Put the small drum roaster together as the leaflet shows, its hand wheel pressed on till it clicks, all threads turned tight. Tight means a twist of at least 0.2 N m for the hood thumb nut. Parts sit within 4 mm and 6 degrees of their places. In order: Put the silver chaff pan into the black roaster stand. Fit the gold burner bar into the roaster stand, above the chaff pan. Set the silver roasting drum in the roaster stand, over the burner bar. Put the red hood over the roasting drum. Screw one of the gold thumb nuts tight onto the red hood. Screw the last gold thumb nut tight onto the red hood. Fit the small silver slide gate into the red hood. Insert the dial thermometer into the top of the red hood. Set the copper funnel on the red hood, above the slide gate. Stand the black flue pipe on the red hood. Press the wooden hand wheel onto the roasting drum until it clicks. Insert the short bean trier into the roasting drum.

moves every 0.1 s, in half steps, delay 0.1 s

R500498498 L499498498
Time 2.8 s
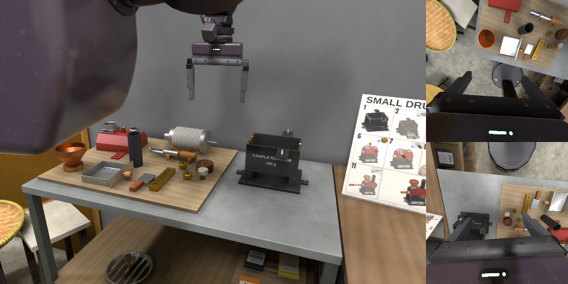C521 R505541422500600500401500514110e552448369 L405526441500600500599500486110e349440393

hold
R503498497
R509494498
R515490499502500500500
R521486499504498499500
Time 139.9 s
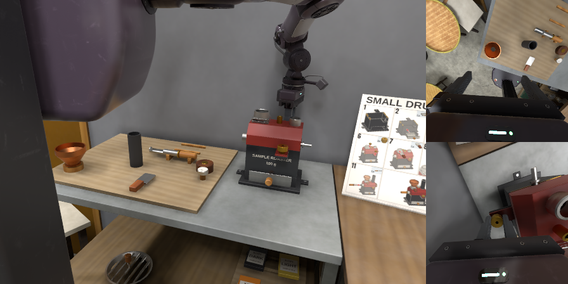C521 R565577477500600500439500420025e551482407 L399526456500600500600500494110e346439404

R498502491500614502500
R498502491498614501500
R498502491498614500500e488510506
R498502491500612500500e495504503
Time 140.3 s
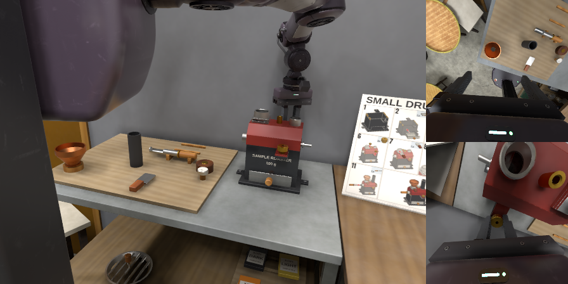C521 R564577477500600500400500493025e552486407 L399526456500600500600500494110e346439404

R498504491500612502500e494504509
R498504491500612502508
R498502491498598500500
R498502491498572501500
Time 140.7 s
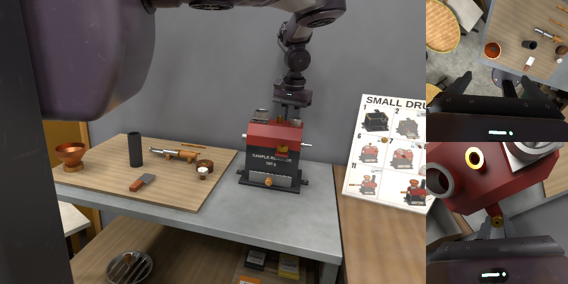C521 R564577477499600501429499570025e553487406 L398526456500600500600500494110e346439404

R498502491500514502500
R497502493500454500500
R497498497500416500500
R497496497500398500500
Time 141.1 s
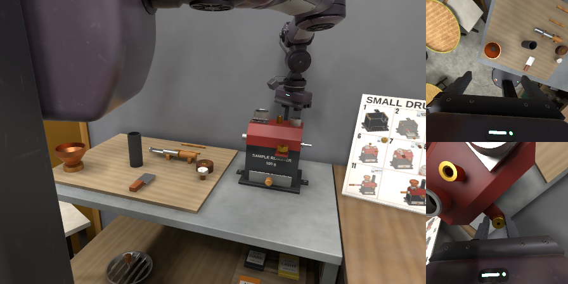C521 R565577476499600500438499578033e553488406 L399526456500600500600500494110e346439404

R497496495500392500500e489482512
R497498495500390500500
R499498496500390500500
R499498496500390500500
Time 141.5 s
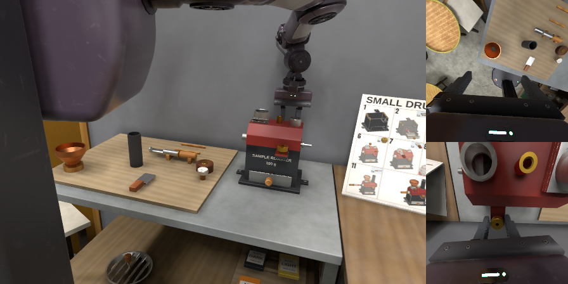C521 R564577477499600499400499508033e552484407 L399526456500600500600500494110e346439404

R499496498502390500500
R497498495500390500500
R497498495500390500500
R497498497500388500490
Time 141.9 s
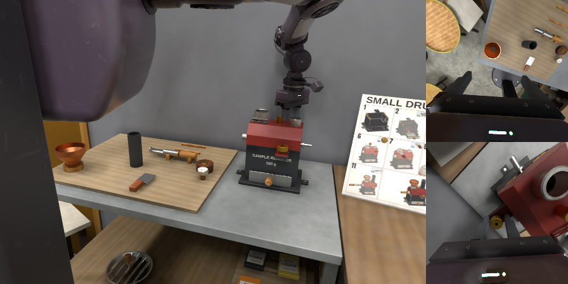C521 R565577476500600499428499431033e551481408 L399526456500600500600500494110e346439404

R497496497502388500500e493494504
R499498496502398500500e499506504
R501498496500438498500
R499498496500480498500
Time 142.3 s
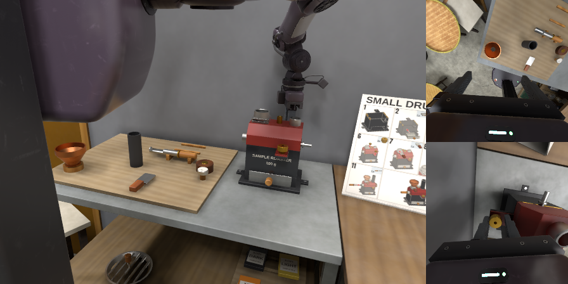C521 R564577477500600499503499400033e551480408 L399526456500600500600500494110e346439404

R498498491498498500500
hold
R498498491500500500496
hold
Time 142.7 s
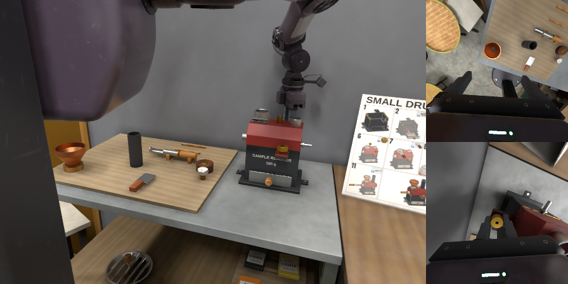C521 R564577477501600500512500401026e551479408 L399526456500600500600500494110e346439404

hold
R498498491500550500500
R498498491500598500500
R498498489500612502500
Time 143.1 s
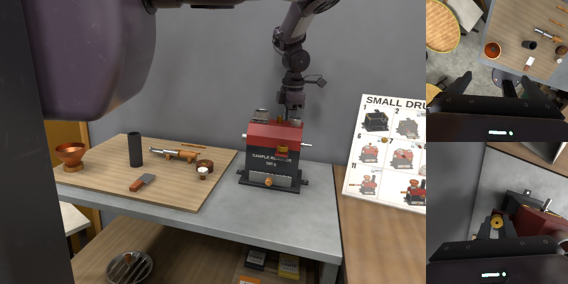C521 R564577477501600500498500400026e551480407 L399526456500600500600500494110e346439404

R498496489500614502500
R498496489498616501500
R498496489498616500500
R498496489498614500500
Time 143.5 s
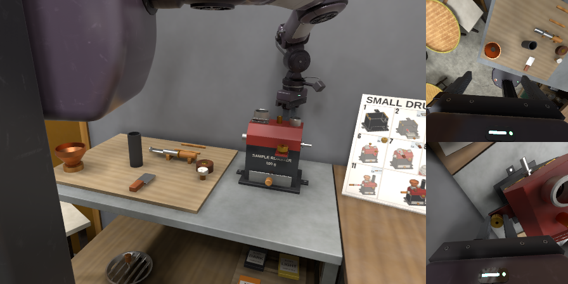C521 R564577477500600500423500436026e552485407 L399526457500600500600500494110e346439404

R498496489500614502500e493506511
R498496491500614500500e492498508
R497496493500614500500e493502511
R497496493500614500500e493502511
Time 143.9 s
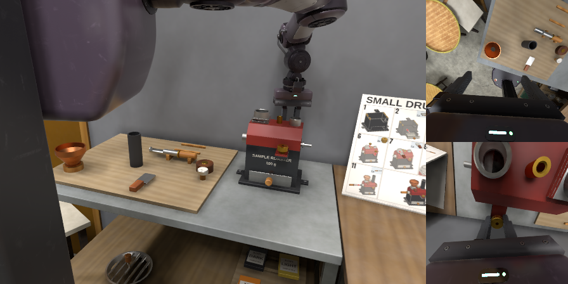C521 R564577477500600500401500516025e552486406 L399526456500600500600500494110e346439404

R499494494500612500508
R500494492500598500500
R500494492500572500500
R499494494500514500500
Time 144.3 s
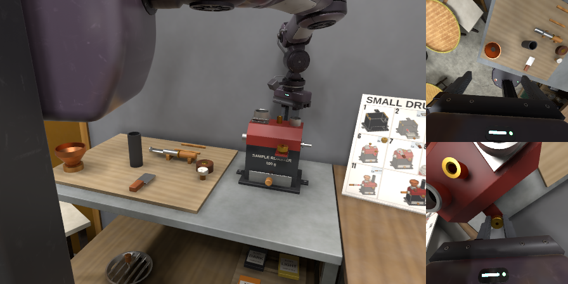C521 R564577477500600500443500583029e553487406 L399526457500600500600500494110e346439404

R497498495500454500500
R497500495500416500500e491488512
R497498497500396500500
R497496497500390500500
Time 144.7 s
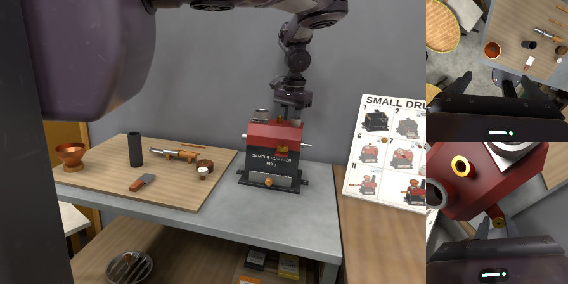C521 R565577476500600500426500568033e553486406 L399526456500600500600500494110e346439404

R499498496500388500500
R499498496500388500500
R497498497500388500500e486484515
R497496497500388500500
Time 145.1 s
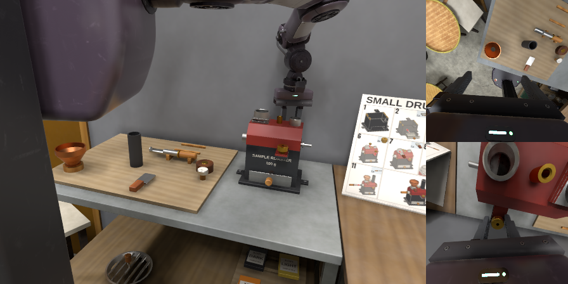C521 R565577476499600500402499478033e552482407 L399526456500600500600500494110e346439404

R499496496500390500500
R497498497500390500500
R497498497500388500490e491504510
R499496498502388500500 Le505498505
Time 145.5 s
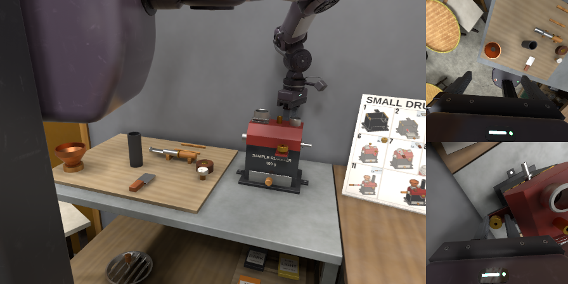C521 R564577477500600499453499412033e551479408 L399526456500600500600500494110e347440404

R499498494500398500500e492500508
R497496495500436500500
hold
R496498489500498500500
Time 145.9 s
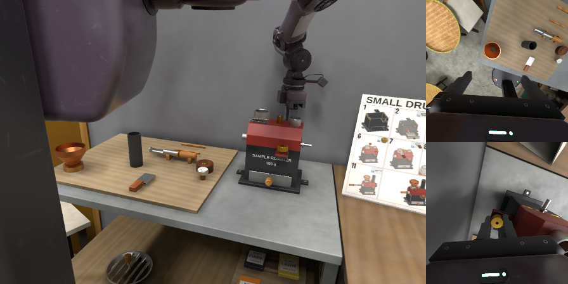C521 R565577477500600500511500401025e551478408 L399526457500600500600500494110e346439404

hold
hold
hold
R496498491498548500500
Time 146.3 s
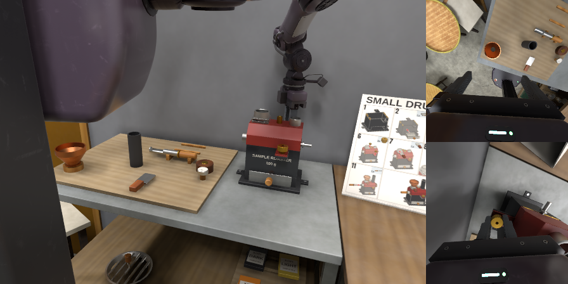C521 R565577477500600500512500401025e551478407 L399526457500600500600500494110e346439404

R496498491498596500500
R494498490500612500500
R496498491500614500500
R496498491498614501500
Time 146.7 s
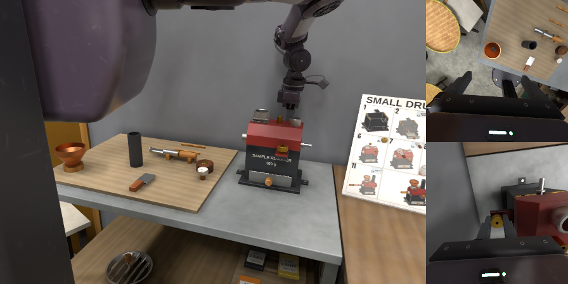C521 R565577477500600500458500409025e552482407 L399526456500600500600500494110e346439404

R496498491498614501500
R496500491500614500500
R496500491500614500500e495512505
R496500491500612502500e492504506
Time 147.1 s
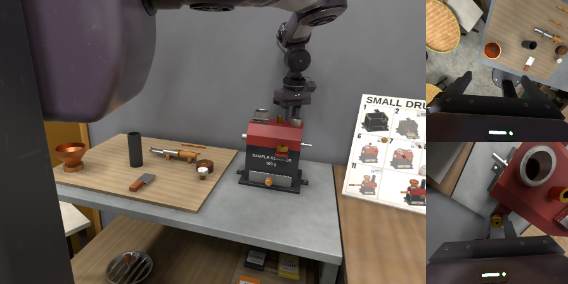C521 R565577477500600500404500473025e553486406 L399526456500600500600500494110e346439404

R496500491500612502500e492504506
R496500491498614501500e488506509
R496500491498610501508
R498500491500596502500
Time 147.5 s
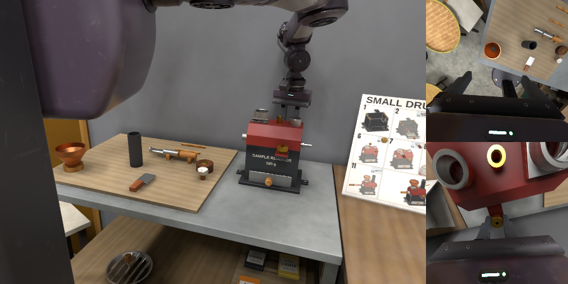C521 R564577477500600501417499555025e553486406 L399526456500600500600500494110e346439404

R498500491500572500500
R498500491498514500500
R497498493500454500500
R497496497502416500500e494480509
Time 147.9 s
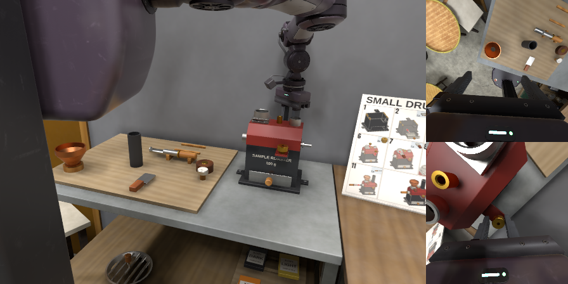C521 R564577476500600500449500586033e553488406 L399526456500600500600500494110e346439404

R497498497500398500500
R499496498500390500500
R497498495500388500500
R497496495500390500500
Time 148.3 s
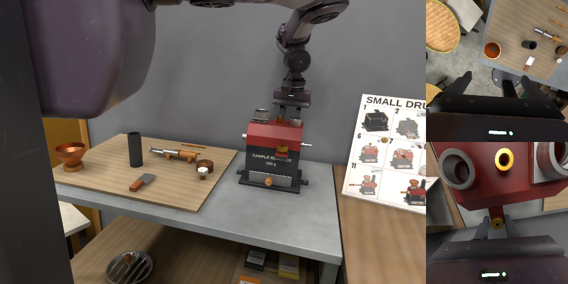C521 R564577476499600500405499530033e553484406 L399526456500600500600500494110e347439404

R499498496500390500500
R499498498500390500500e482482514
R497498497500390500500
R497496495500390498500e490498506
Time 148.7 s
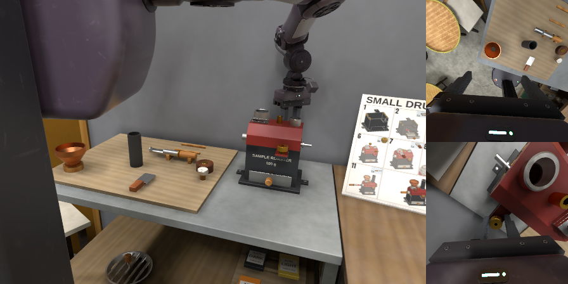C521 R564577476499600499415499448033e551480407 L399526456500600500600500494110e346439404

R497496495500390500490
R497498495500388500500e492504508
R495498495500396500500
R494498488498438500500e494506507
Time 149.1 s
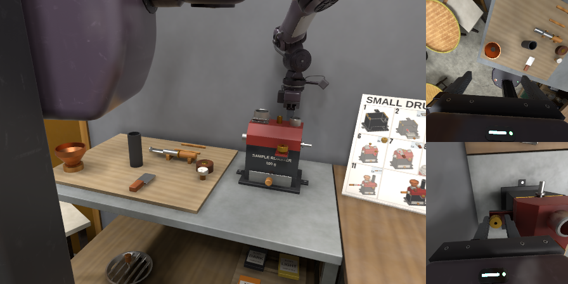C521 R565577477500600500484500401027e551479408 L399526456500600500600500494110e346439404

R494500488498478500500
R494500488498496501495
hold
hold
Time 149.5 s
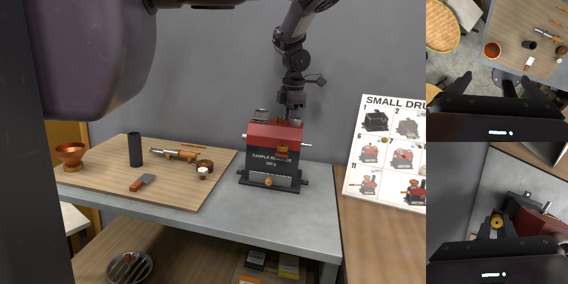C521 R565577477500600500513500401026e551479408 L399526456500600500600500494110e346439404

hold
R494500488498550500500
R494500488500598500500
R494500488500614502500
R494500488500614502500
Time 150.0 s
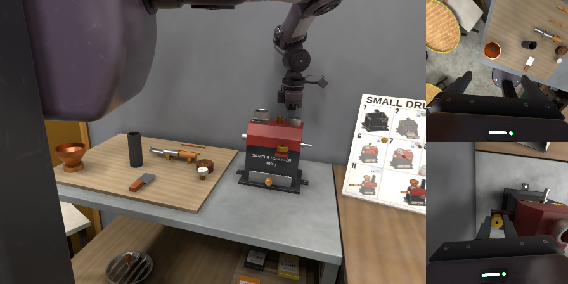C521 R565577477501600500477500403026e552481407 L399526457500600500600500494110e346439404

R494500488498614501500
R494500488498614501500
R494500488500616502500
R494500488500616502500e495508505
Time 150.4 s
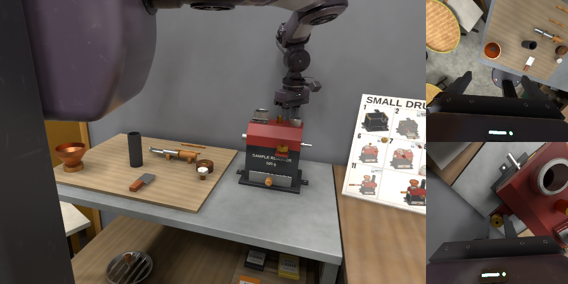C521 R564577477500600500412500453026e552485406 L399526456500600500600500494110e346439404

R494500488500616502500e494502509
R494500488498616501500e488506507
R494500488498614501500e488504507
R494500488500612502510e494504507
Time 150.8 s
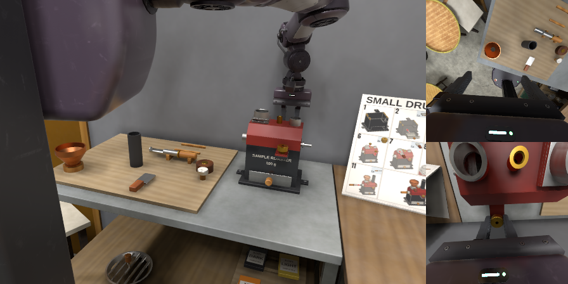C521 R564577477500600501407500537026e553486406 L399526456500600500600500494110e346439404

R494500488500598502507
R494500488500572502500
R494500488498514501500
R496498491500456502500
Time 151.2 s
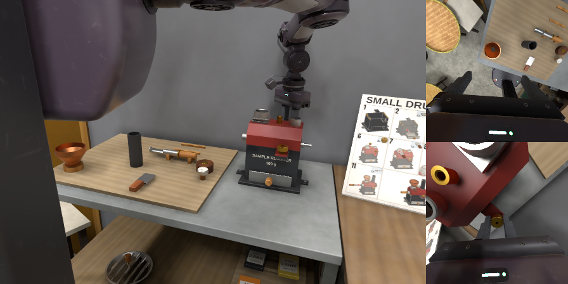C521 R564577477501600501453499588030e554487405 L399526456500600500600500494110e346439404

R497496495500418500500
R499498498500398500500
R499500498500390500500e489484514
R499498496500388500500
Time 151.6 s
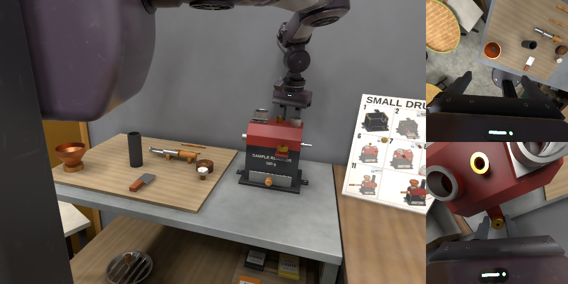C521 R564577476500600501414499551033e553486406 L399526456500600500600500494110e347439404

R497496495500388500500
R497498495500388500500
R497498497500388500500
R497496497500390500500
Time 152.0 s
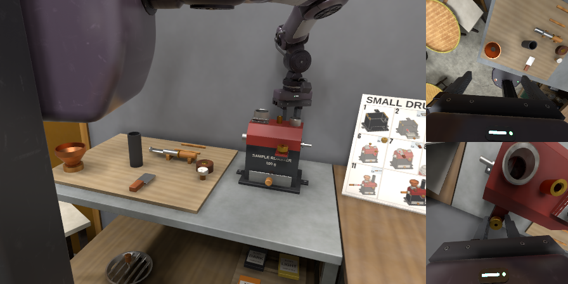C521 R564577476499600500405499467033e552482406 L399526456500600500600500494110e347439404

R497496497500388500500
R495498497500388500488e489500512
R493498496500388500500
R495498495500396500500e492506508
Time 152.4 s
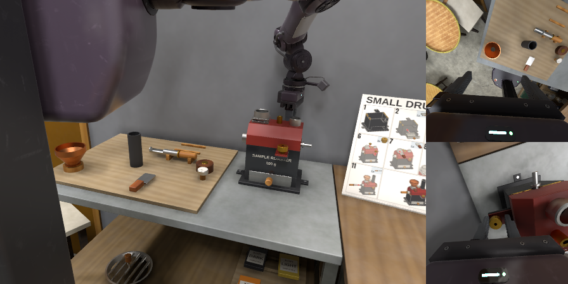C521 R564577476499600499473499404034e551479408 L399526456500600500600500494110e347439404

R495496495500436500500
R496498491
R496498489500498500492
hold
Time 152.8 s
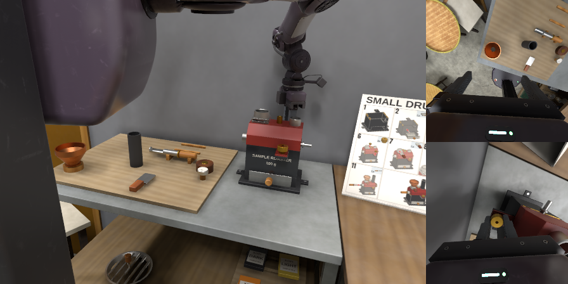C521 R564577477500600500512500401026e551479407 L399526457500600500600500494110e346440404

hold
R496498489498502500504
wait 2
R497498487498546500500
R499498487498590500500
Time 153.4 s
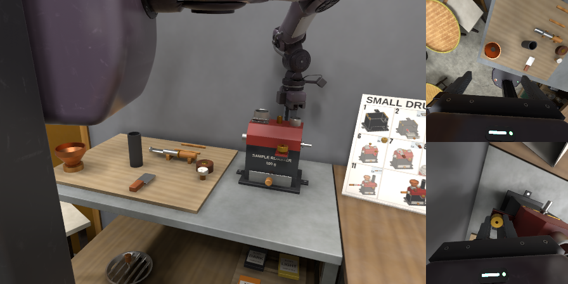C521 R564577477500600500513500401026e551479407 L399526457500600500600500494110e346440404

R499498487498604500500
R499498487498606500500
R499498487500606502500
R497498485500606502500
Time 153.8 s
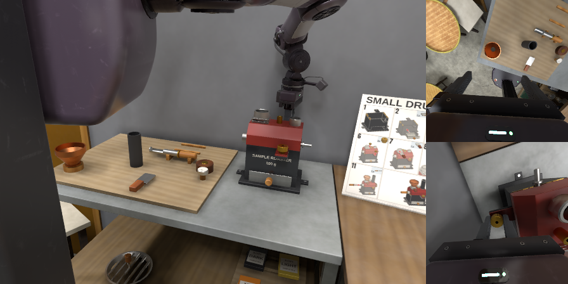C521 R564577477500600500444500417026e552483407 L399526457500600500600500494110e346440404

R497498485498606501500
R497498485498604501500e492512508
R497498485498588501500
R497498485496568501500
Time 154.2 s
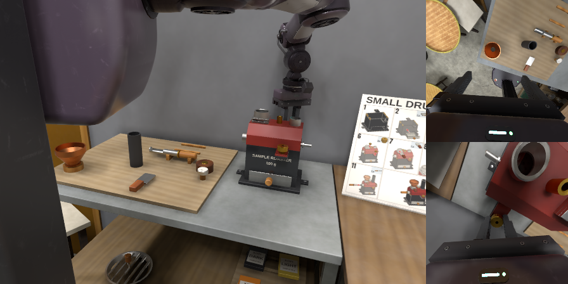C521 R564577478500600501402500481026e554486405 L399526457500600500600500494110e346440404

R497496485498562501500e491504510
R495496485498560501500e492502506
R495496485498560501500e492506508
R495496485498556501500e489502510
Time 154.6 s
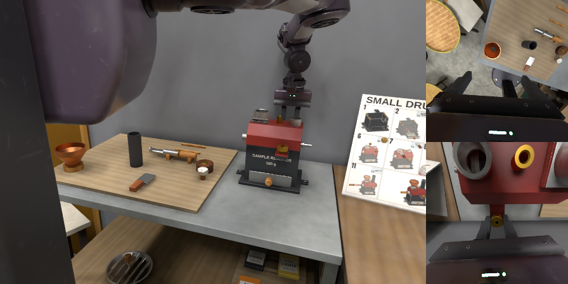C521 R565577478500600502404499528026e554486405 L399526457500600500600500494110e346440404

R495496485498536501500e489498512
hold
hold
hold
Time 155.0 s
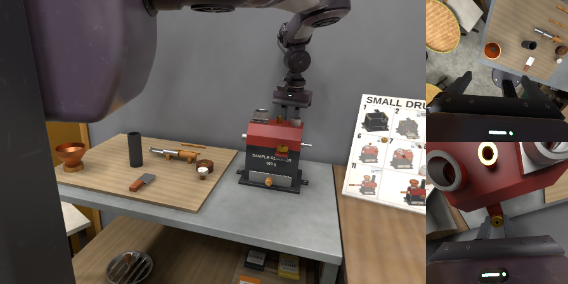C521 R565577478500600502415499552026e554486405 L399526457500600500600500494110e346439404

R495496485496526501500
R493496484493546503500
R493496484495532503500
R493496484496512501500
